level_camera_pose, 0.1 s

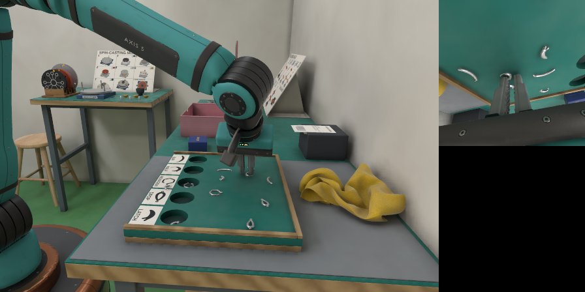R 63 261 624, 10 86 50, -98 0 19, 9. Camera 303, 0 32 95, 100 -1 0
R516565406510586550402500519009

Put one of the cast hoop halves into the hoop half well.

R516566406510586550402500519009
